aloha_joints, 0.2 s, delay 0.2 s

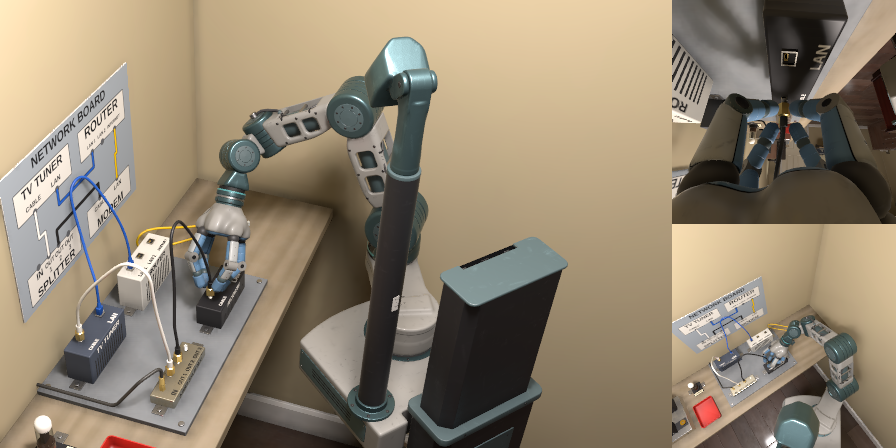R joints 26 -64 17 114 -53 38 -103, 324 297 102, -42 47 -78, -90 -10 43, 27, tips 0 -23 158, 23 0 157, 0 24 158, -24 0 158. Torso joints 552. Base. Camera -910 912 1312, 64 -47 -61, -55 -83 7
[0.458, -1.114, 0.295, 1.983, -0.930, 0.670, -1.796, 0.17, 0.000, -0.023, 0.158, 0.023, 0.000, 0.157, 0.000, 0.024, 0.158, -0.024, 0.000, 0.158, 0.552, 0.000, 0.000, 0.000]

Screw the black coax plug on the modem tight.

[0.186, -0.885, 0.561, 1.608, -1.245, 1.062, -1.929, 0.17, 0.000, -0.023, 0.158, 0.023, 0.000, 0.157, 0.000, 0.023, 0.158, -0.023, 0.000, 0.158, 0.552, 0.000, 0.000, 0.000]
